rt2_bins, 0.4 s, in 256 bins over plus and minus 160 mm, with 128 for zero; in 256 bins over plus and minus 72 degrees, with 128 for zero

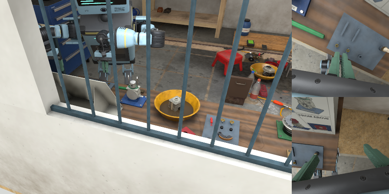R 495 -284 168, -1 -1 -100, 0 -100 1, 110. L 422 12 112, 13 -2 -99, -10 -100 1, 6. Base. Camera 1686 266 846, -80 0 -60, 0 100 -1

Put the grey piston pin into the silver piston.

0 128 128 128 128 128 128 0 135 155 131 129 146 176 255 128 128 128
